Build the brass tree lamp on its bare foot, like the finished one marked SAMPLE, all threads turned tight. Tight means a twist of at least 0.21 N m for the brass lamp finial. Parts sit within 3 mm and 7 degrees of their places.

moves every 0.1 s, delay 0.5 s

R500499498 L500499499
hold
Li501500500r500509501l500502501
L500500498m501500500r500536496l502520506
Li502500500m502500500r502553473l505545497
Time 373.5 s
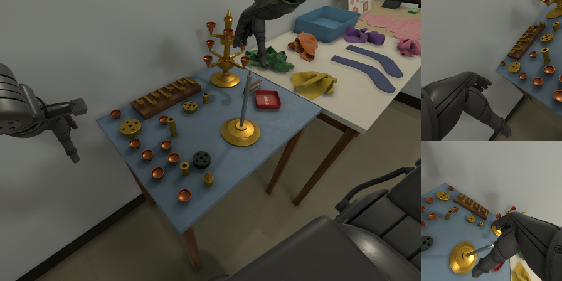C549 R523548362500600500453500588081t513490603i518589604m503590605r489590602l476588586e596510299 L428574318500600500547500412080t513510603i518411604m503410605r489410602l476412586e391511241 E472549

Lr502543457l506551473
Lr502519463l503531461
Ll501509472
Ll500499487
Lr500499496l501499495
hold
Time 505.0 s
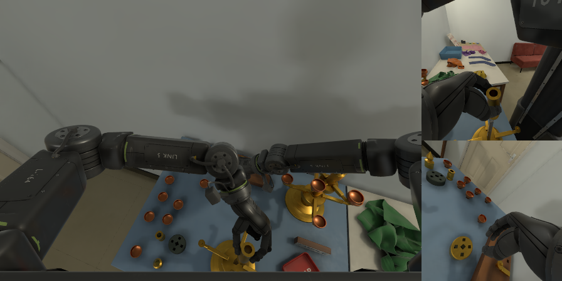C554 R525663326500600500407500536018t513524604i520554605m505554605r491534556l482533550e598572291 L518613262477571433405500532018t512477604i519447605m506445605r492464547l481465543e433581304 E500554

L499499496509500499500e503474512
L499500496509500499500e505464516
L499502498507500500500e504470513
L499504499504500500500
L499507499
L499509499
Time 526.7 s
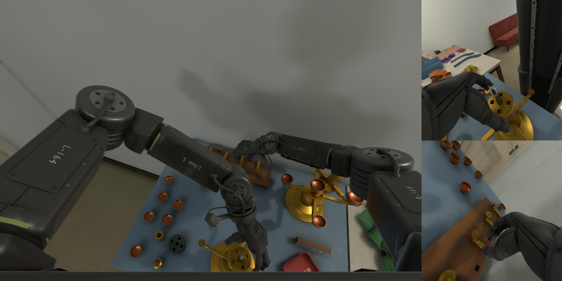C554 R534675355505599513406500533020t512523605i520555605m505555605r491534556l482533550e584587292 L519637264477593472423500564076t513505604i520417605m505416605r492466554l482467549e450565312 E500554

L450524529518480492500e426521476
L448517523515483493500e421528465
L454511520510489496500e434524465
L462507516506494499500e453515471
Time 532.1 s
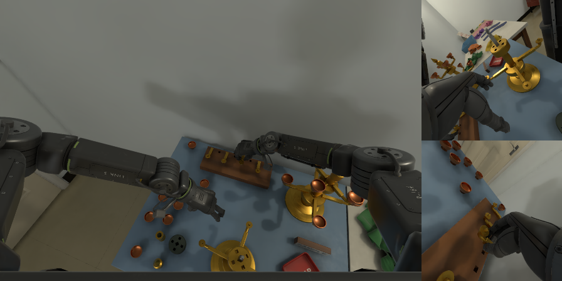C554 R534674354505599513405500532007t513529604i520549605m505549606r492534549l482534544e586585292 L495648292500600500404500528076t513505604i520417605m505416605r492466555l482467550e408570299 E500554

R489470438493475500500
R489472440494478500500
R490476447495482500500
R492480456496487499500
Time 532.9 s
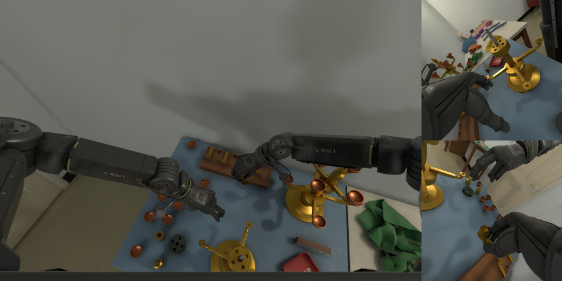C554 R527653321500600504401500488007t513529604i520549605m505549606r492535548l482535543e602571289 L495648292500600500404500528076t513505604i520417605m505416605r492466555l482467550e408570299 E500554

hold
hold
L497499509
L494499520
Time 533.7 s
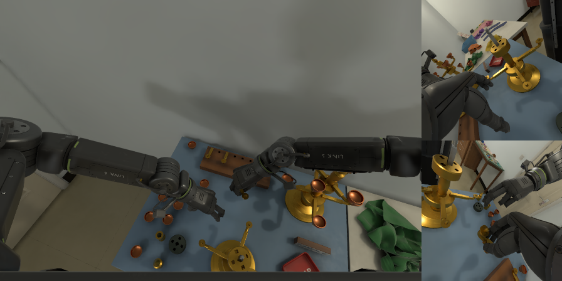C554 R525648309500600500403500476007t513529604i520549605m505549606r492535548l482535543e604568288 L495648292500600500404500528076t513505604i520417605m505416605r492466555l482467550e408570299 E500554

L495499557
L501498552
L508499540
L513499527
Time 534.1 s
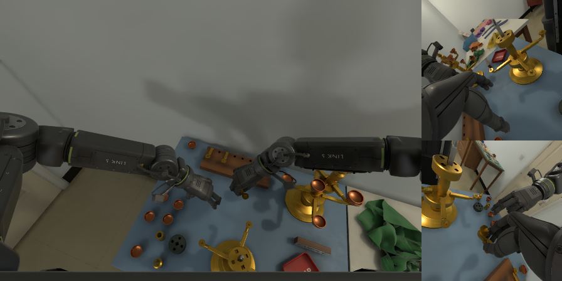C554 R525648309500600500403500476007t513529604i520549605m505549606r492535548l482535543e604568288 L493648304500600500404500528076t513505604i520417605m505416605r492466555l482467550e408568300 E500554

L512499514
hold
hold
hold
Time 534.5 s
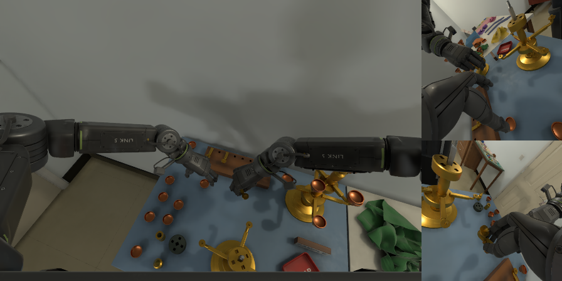C554 R525648309500600500403500476007t513529604i520549605m505549606r492535548l482535543e604568287 L492648322500600499404500528076t513505604i520417605m505416605r492466555l482467550e411569301 E500554

hold
B500500497
B498501489
B497503476
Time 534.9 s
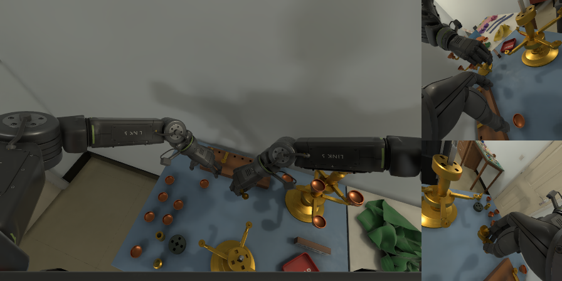C554 R525648309500600500403500476007t513529604i520549605m505549606r492535548l482535543e604568287 L495648327500600500404500528076t513505604i520417605m505416605r492466555l482467550e416571303 E500554

B495504464
R500499498 L500499498 B494505452
B492506443
B491507435
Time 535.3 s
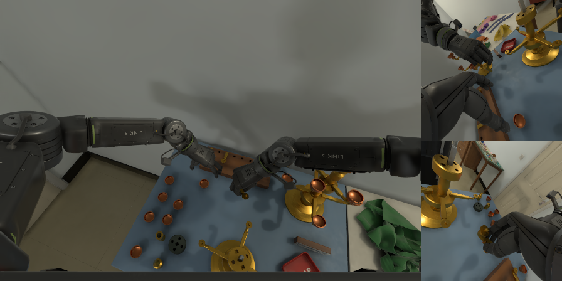C554 R525648309500600500403500476007t512529604i520549605m505549606r492535548l482535543e604568288 L495648327500600500404500528076t513505604i520417605m505416605r492466555l482467550e416571303 E500554

B490507429
B490508425
B490509423
B490509423
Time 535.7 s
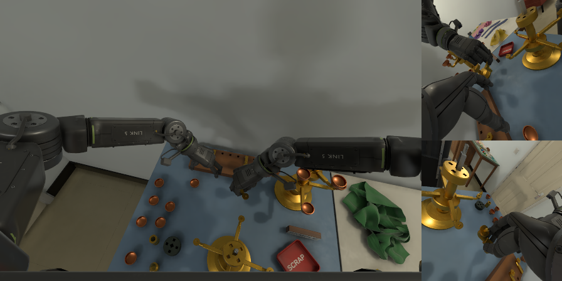C554 R525648309500600500403500476007t512529604i520549605m505549606r492535548l482535543e603568290 L495648327500600500404500528076t513505604i520417605m505416605r492466555l482467550e415571302 E500554

B490508426
B491507431
B492506438
B493506446
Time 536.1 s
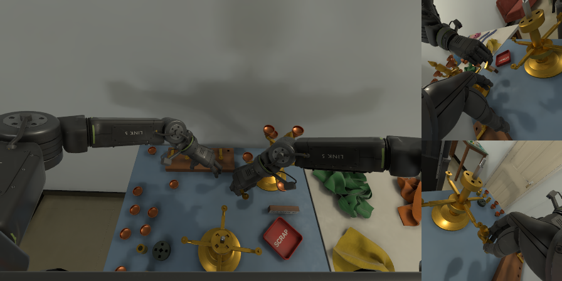C554 R525648309500600500403500476007t513529604i520549605m505549606r492535548l482535543e602568291 L495648327500600500404500528076t513505604i520417605m505416605r492466555l482467550e414571301 E500554

B494505457
B496503468
B498502480
hold
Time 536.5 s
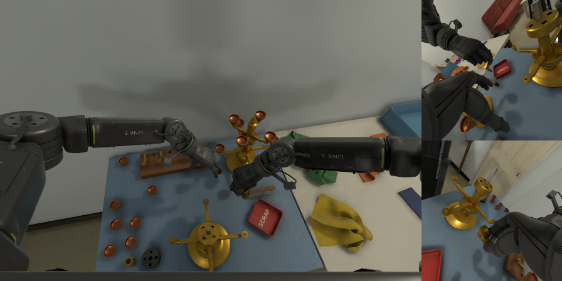C554 R525648309500600500403500476007t513529604i520549605m505549606r492535548l482535543e603568291 L495648327500600500404500528076t513505604i520417605m505416605r492466555l482467550e415571302 E500554

hold
hold
hold
hold
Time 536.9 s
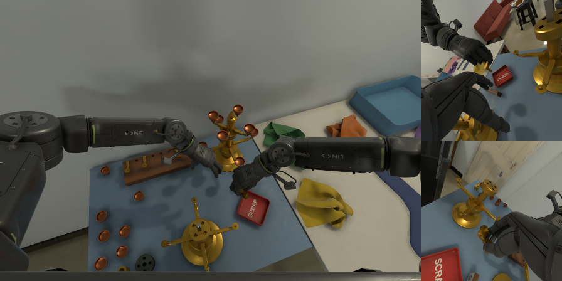C554 R525648309500600500403500476007t513529604i520549605m505549606r492535548l482535543e604568289 L495648327500600500404500528076t513505604i520417605m505416605r492466555l482467550e416571303 E500554

R500500498 L500500498
R500505499e499506501 L500505499e501507500
R499513499e499515501 L500514499e501515500
R499523499e499524501 L499523499e501524500
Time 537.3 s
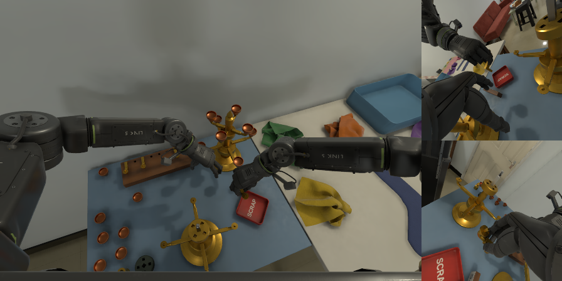C554 R525648309500600500403500476007t513529604i520549605m505549606r492535548l482535543e604568287 L495648327500600500404500528076t513505604i520417605m505416605r492466555l482467550e416571303 E500554

R499529499e498530501 L499530499e502530500
R500532499e498531501 L500532499e502532500
R500530499e499530500 L500530499e502531500
R500523499e500526500 L500523498e500526500
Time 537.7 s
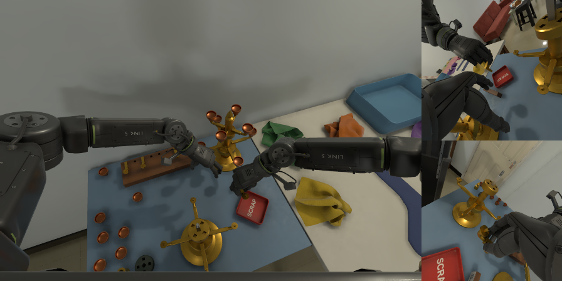C554 R525648309500600500403500476007t513529604i520549605m505549606r492535548l482535543e604568288 L495648327500600500404500528076t513505604i520417605m505416605r492466555l482467550e416570304 E500554

R499513499e500518500 Le499517500
Re500509501
L499501499
hold
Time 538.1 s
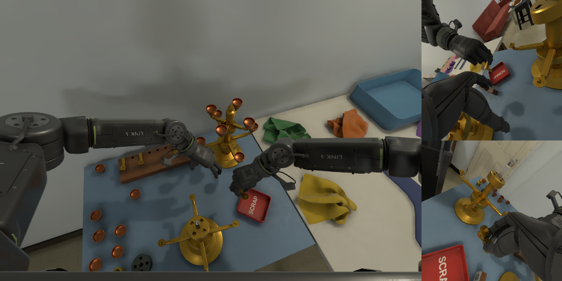C554 R525649309500600500403500476007t513529604i520549605m505549606r492535548l482535543e604567287 L495649327500600500404500528076t513505604i520417605m505416605r492466555l482467550e417570303 E500554

hold
L500500499
hold
R497495495500498500500
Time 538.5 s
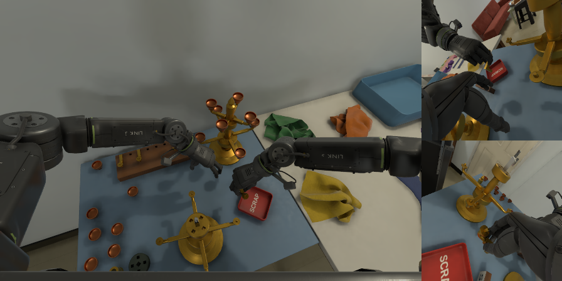C554 R525648309500600500403500476007t513529604i520549605m505549606r492535548l482535543e604568287 L495648327500600500404500528076t513505604i520417605m505416605r492466555l482467550e416571303 E500554

R493487488501495500500
R487477478502490501500
R481466469503484501500m499493497r500501499
R476458462503477502500
R473454458504471502500
R471452456504467503500
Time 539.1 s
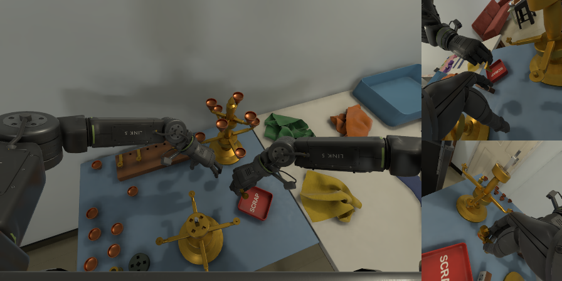C554 R525648309500600500403500475007t513529604i520549605m505549606r492535548l482535543e604568288 L495648327500600500404500528076t513505604i520417605m505416605r492466555l482467550e416571303 E500554

R471451454504465503500
R471452454503466503500
R471455453503468503500e469484526
R473464457502474503500e467487524
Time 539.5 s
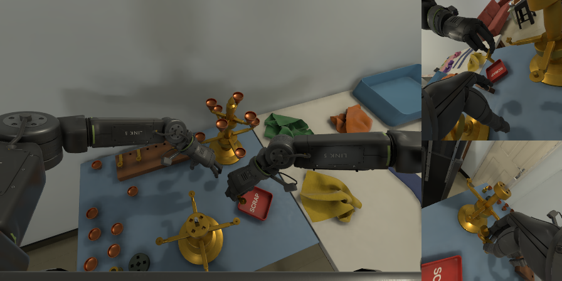C554 R520639301499600503408500461007t512529604i520549605m505549606r492536547l482535543e604564289 L495648327500600500404500528076t513505604i520417605m505416605r492466555l482467550e416571303 E500554

R477477462501480503500e468492520
R483491472500487502500
R490505483
R496510492
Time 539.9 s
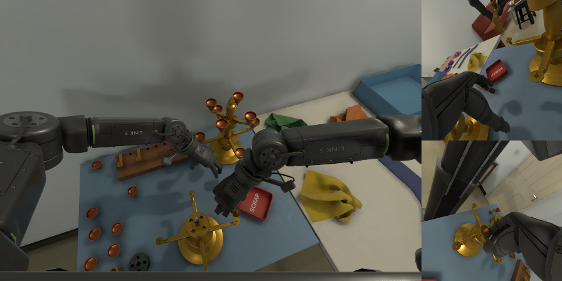C554 R510623288494600507428500431007t512529605i520549605m505549606r492536547l482535543e598559295 L495648327500600500404500528076t513505604i520417605m505416605r492466555l482467550e416571303 E500554

hold
hold
hold
hold
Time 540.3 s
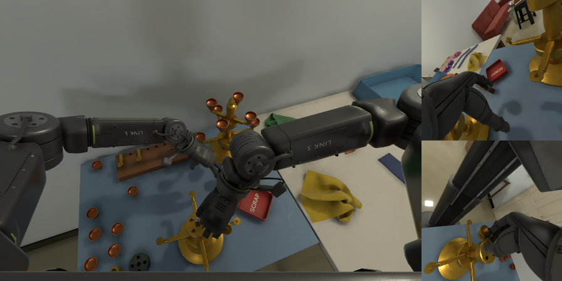C554 R502614276490599507447500415007t512529605i520549605m505549606r492536547l482535543e588556303 L495648327500600500404500528076t513505604i520417605m505416605r492466555l482467550e417571303 E500554

R500500499
hold
hold
hold
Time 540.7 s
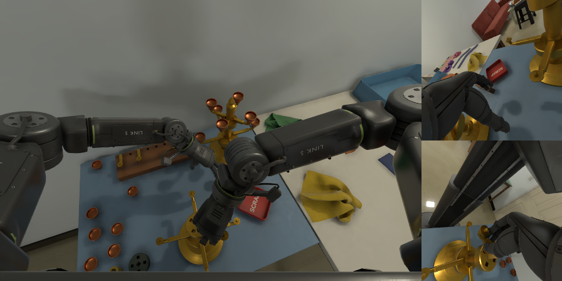C554 R501617274489599506449500414007t512529605i520549605m505549606r492536547l482535543e586558303 L495648327500600500404500528076t513505604i520417605m505416605r492466555l482467550e416571303 E500554

hold
R500500499500499502500
R500501499500499504500
R500502499
R500503498
R500504498
R499505498
R499505499
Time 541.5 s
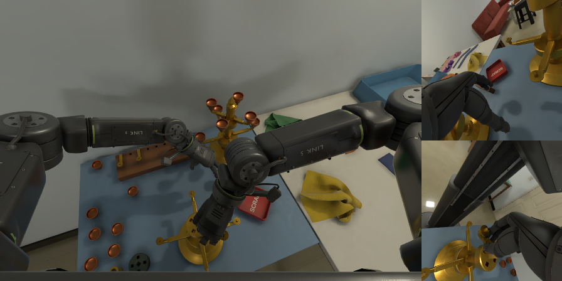C554 R501617274489599506450499414007t512529605i520549605m505549606r492536547l482535543e587558303 L495648327500600500404500528076t513505604i520417605m505416605r492466555l482467550e416571303 E500554

R500505499
hold
hold
hold
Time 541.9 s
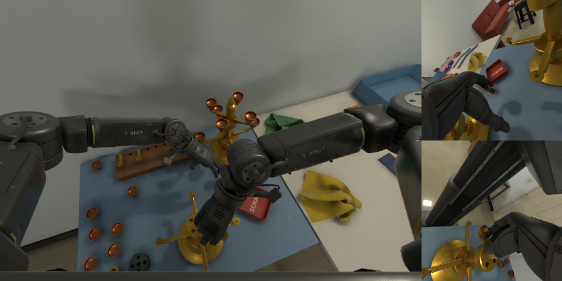C554 R501618274485599506450498413007t512529605i520549605m505549606r492536547l482535543e588559302 L495648327500600500404500528076t513505604i520417605m505416605r492466555l482467550e416571303 E500554

hold
hold
hold
hold
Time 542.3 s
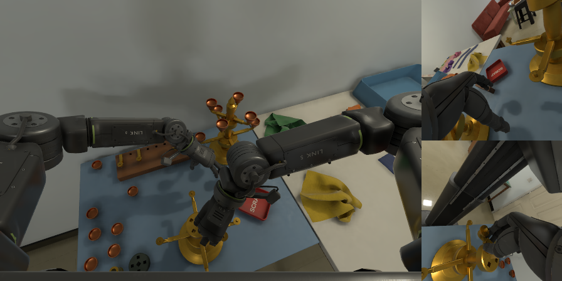C554 R501620274485599506450498413007t512529605i520549605m505549606r492536547l482535543e588560302 L495648327500600500404500528076t513505604i520417605m505416605r492466555l482467550e416571303 E500554

R500504499
R500509498
R500512498500501499500
R500512498
R500508499
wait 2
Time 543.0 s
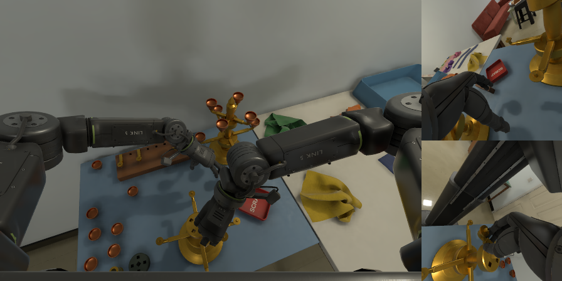C554 R501621274485599506450498413007t512529605i520549605m505549606r492536547l482535543e588561302 L495648327500600500404500528076t513505604i520417605m505416605r492466555l482467550e416571303 E500554

hold
hold
Rt500512496i498493498m500493497
hold
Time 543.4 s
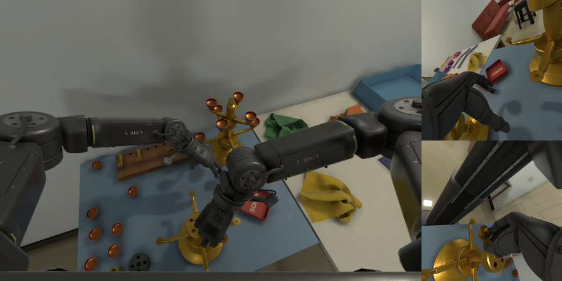C554 R501624274486599506450498414007t512529605i520549605m505549606r492536547l482535543e587563302 L495648327500600500404500528076t513505604i520417605m505416605r492466555l482467550e416571303 E500554

hold
Rt500506498i500497498m500497498 L491501506t500494500i500506500m500505500
Rt501500500i501500500m499500500 L482503514t500489500i500512500m500511500
Rt500499500i500501500m500501500 L469505525501496500500t500488500i500512500m500512500
Rt500499500i500502500m500502500 L460507532502491499500t500489500i500512500m500512500
R499499499t500498500i500502500m500502500 L453508537503484499500t500488500i500512500m500512500
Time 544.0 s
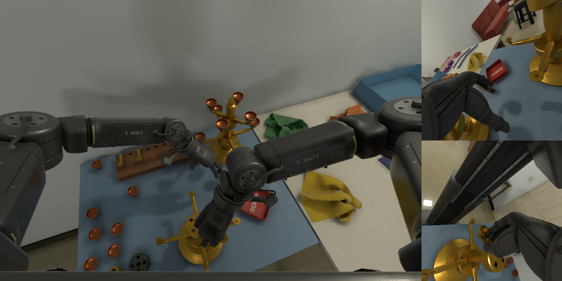C554 R501624274486599506449498414007t512529604i519549606m505549606r492536547l482535543e587563302 L495648327500600500404500528076t513505604i520417605m505416605r492466555l482467550e416571303 E500554

Rt500498500i500503500m500503500 L450508541505478499500t500489500i500512500m500512500
R500494499t500496500i500505500m500505500r500500502l500500502 L452506545506473500500t500490500i500505500m500511500
R501489498r500499503l500499503 L456503550507470501500t500492500i500505500m500506500
R502485498r500498506l501498503 L462501554507470501500t500497500i500504500m500504500
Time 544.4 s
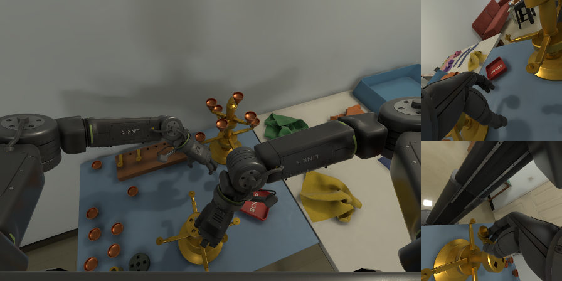C554 R501624274486599506449498414010t512527605i520550606m505550606r492536547l482535543e587563302 L491649331500600500404500527056t513495605i520428605m505426605r492466555l482467550e415572302 E500554

R502483499t501500500l500499504 L469501555507471501500i500501500
R504483504500504500500r500500503 L477509548506476502500t500495499i500503500m500504499r500500499
R506486511499509499500r500500502l500500503 L484517537505482502500t500498500i500501500m500500499r500500501
R511502519498520497500r500500502 L491522522504488501500m500499500r500500501
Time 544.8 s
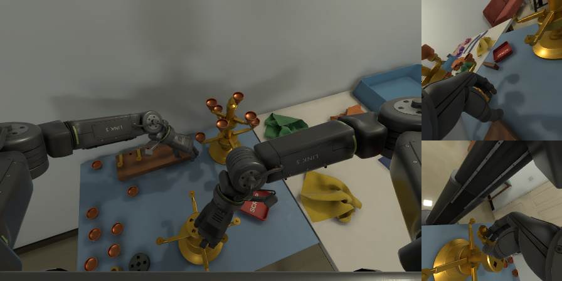C554 R501624274486599506449498414016t512525605i520553605m505553606r492536547l482535543e587563302 L476652344501600504400500506029t513482605i520441605m505441606r492466555l482467550e409573299 E500554

R518519525497530495500 L496521510
R527529527496537494500 L499515503
R535530527495541494500e540503469
R541526525495540495500 L501502499
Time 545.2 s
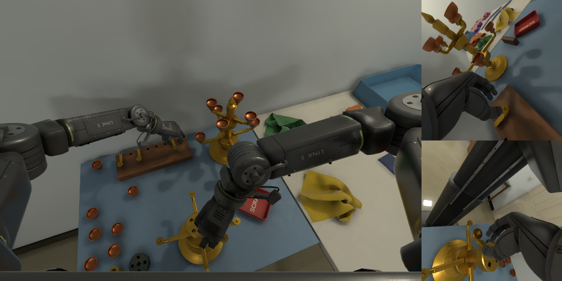C554 R501619274486599506449498414020t513523605i520556605m505556606r492534553l482533548e588560302 L465653362497599510403500475021t513478605i520444605m505445605r492466555l482467550e409573299 E500554

R544523523495537495500
R540520519496528497500
R533516515497519498500
R521511509499510499500
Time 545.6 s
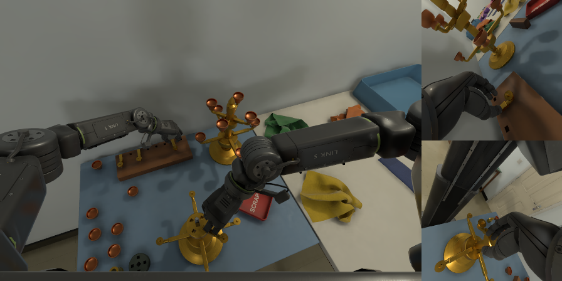C554 R506622281492600506427498432020t513523605i520556605m505556606r492534555l482533550e596560297 L462660368496599513406500465020t513477605i520445605m505444605r492466556l482467550e414578299 E500554

hold
hold
hold
hold
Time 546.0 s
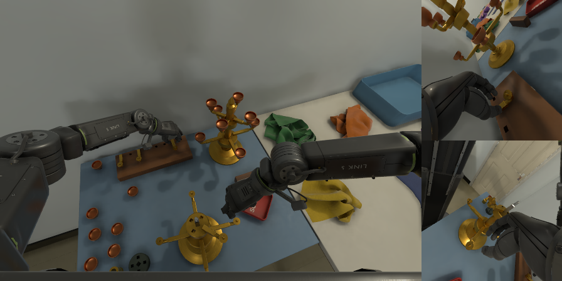C554 R520630289499600501406500467020t513523605i520556605m505556606r492534555l482533550e609561285 L462661368495599513406500465020t513477605i520445605m505444605r492466556l482467550e414579299 E500554

hold
hold
hold
hold
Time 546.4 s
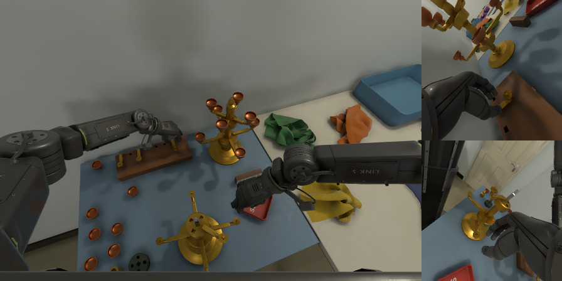C554 R525633292500600500403500475020t513523605i520556605m505556606r492534555l482533550e612561281 L462661368495599513406500465020t513477605i520445605m505444605r492466556l482467550e414579299 E500554

hold
hold
L501499499
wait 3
L500504499
L500509499500500501500
L500513499
L499514499
L499515499
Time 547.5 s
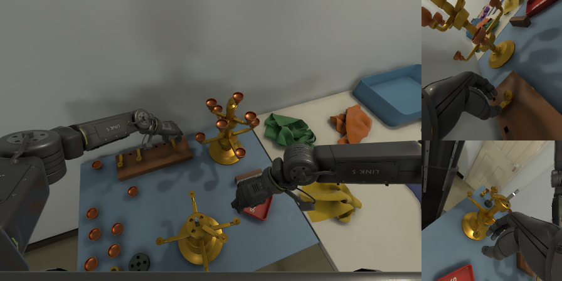C554 R525633292500600500403500475020t513523605i520556605m505556606r492534555l482533550e612561281 L463661368495599513406500465020t513477605i520445605m505444605r492466556l482467550e415579299 E500554

L499514499
hold
L500505498
hold
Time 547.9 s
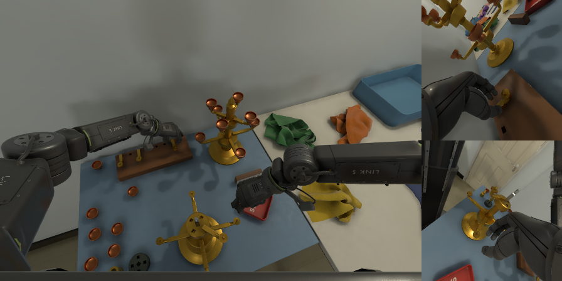C554 R525633292500600500403500475020t513523605i520556605m505556606r492534555l482533550e612561281 L462663368495599513406500465020t513477605i520445605m505444605r492466556l482467550e416580299 E500554

hold
hold
Lt500494500i500505500m500505500
hold
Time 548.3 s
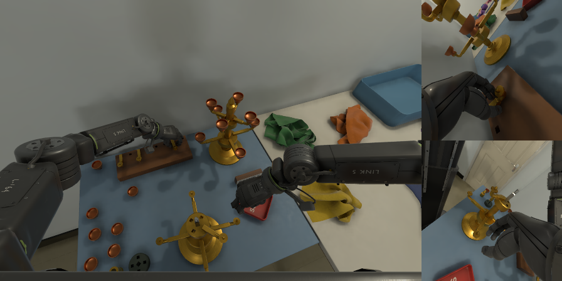C554 R525633292500600500403500475020t513523605i520556605m505556606r492534555l482533550e612561281 L462668368495599513406499465020t513477605i520445605m505444605r492466556l482467550e420584299 E500554

Lt500494500i500506500m500505500
Lt500500499i500506500m500505500
Li500503500m500505500
Li500500499m500506500
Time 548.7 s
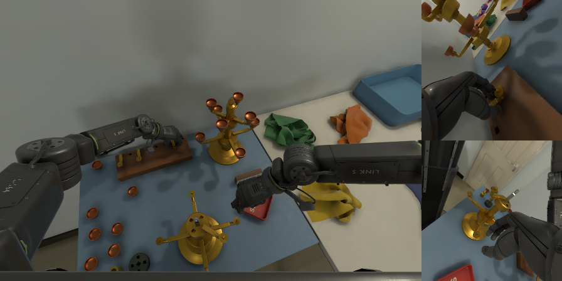C554 R525633292500600500403500475020t513523605i520556605m505556606r492534555l482533550e612561281 L462668368495599513406500465019t513477605i520445605m505444605r492466556l482467550e420584299 E500554

Lt500498499i500503499m500501499
Lt500493499i499505499m500501499r500500499
Lt501488497i499506498m500503497r500500497l501500498
Lt501486496i499507498m500505497
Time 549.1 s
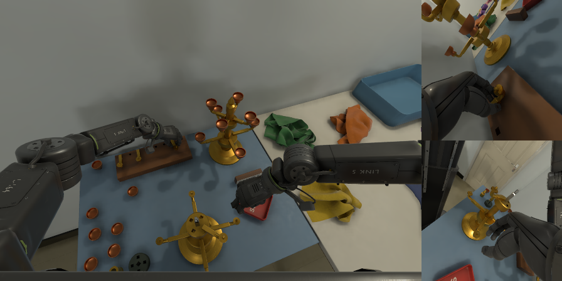C554 R525633292500600500403500475020t513523605i520556605m505556606r492534555l482533550e612561281 L462668369495599513406500465010t513473605i520450606m505451606r492466556l482467550e420584299 E500554

L500497499r500500497
L500491499t501489497i499506498l500500498
L500486499t501490497i498505498m499504498r500500498
L500481499t500492498m499503499r500500498l500500498
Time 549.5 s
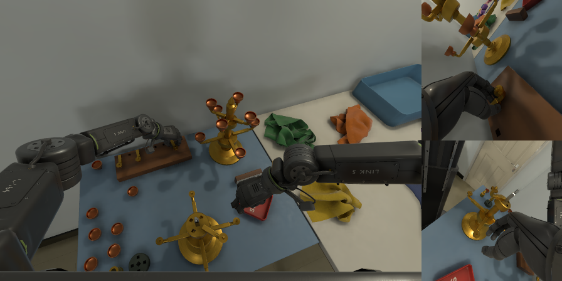C554 R525633292500600500403500475020t513523605i520556605m505556606r492534555l482533550e612561281 L462668368495599513406500465008t513474604i520452606m505453605r492466555l482467550e420584299 E500554

L500480498500501500500r500500498
L500478498t501491497r500500498l501499498
L501475493500505500500t501489497m500504498r500499498
L503470485500511500500t501488496i499506498m500505498l500499498
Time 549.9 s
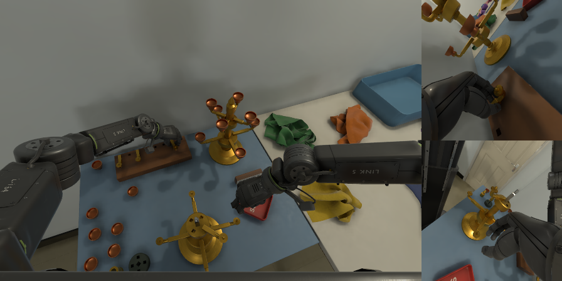C554 R525633292500600500403500475020t513523605i520556605m505556606r492534555l482533550e612561281 L462667368494599513406499465007t513473604i521453605m506453605r492467552l482467547e419584299 E500554

L506465473500520499500r500499498
L509461460499530500500
L511459451499537500500i499507498r499499499l500499499
L512461447499543500500
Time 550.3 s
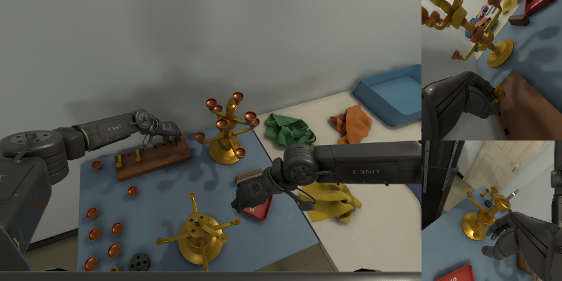C554 R525633292500600500403500475020t513523605i520556605m505556606r492534555l482533550e612561281 L462661368494599513406499465008t513473604i520452605m505453605r492467550l482466545e415579299 E500554

L512464448499545499500
L512467450499546499500
L511470452499546500500
L511472453499547500500
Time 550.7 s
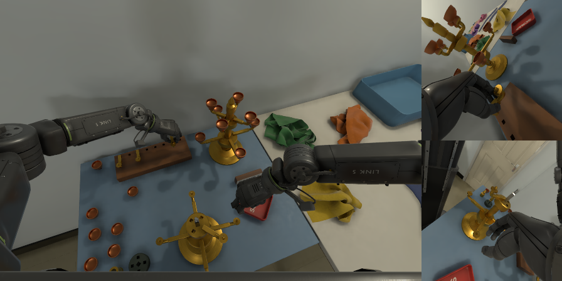C554 R525633292500600500403500475020t513523605i520556605m505556606r492534555l482533550e612561281 L465650360498599514401499487007t513472604i520452606m505453605r492466548l482465543e408573298 E500554

L511473454499547500500
L511473454499547500500e509486511
L511473454499547500500e513479515
L512474454499547500500e516469518
